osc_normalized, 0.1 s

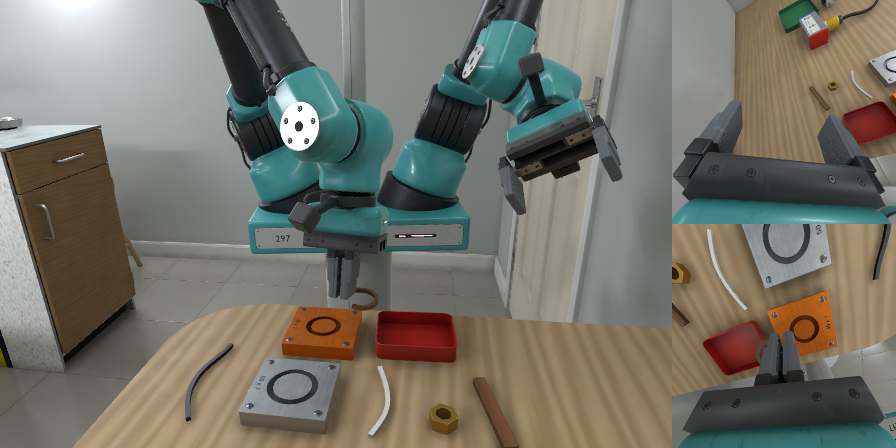R 558 -21 883, 24 -9 -97, -29 -96 1, 4. L 562 231 1015, 88 -16 -44, -39 -78 -49, 94. Camera 1085 0 1165, -94 -5 -35, -4 100 -4

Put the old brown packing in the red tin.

[0.006, 0.110, -0.011, 0.000, 0.000, 0.000, 1.00, 0.000, 0.000, 0.000, 0.000, 0.000, 0.000, -1.00]
